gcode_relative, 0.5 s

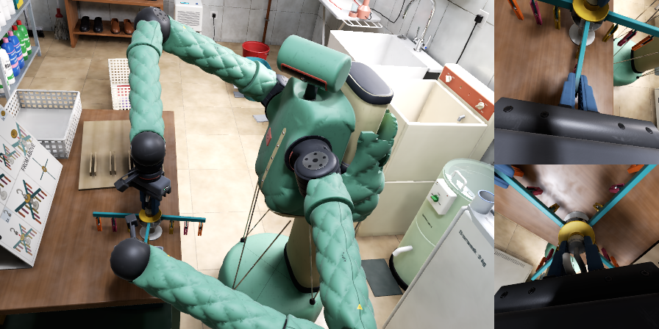R 574 267 947, 0 0 -100, 75 -66 0, 25. L 592 404 914, -8 -65 -76, -99 12 0, 7. Base. Camera 560 1081 1770, -23 -75 -62, -97 19 13

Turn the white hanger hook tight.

T1 G91 G1 X-0.1 Y0.1 Z-0.1 A0.0 B0.0 C-56.5 S0.0
T2 G91 G1 X0.0 Y0.0 Z0.0 A0.0 B0.0 C0.0 S0.0
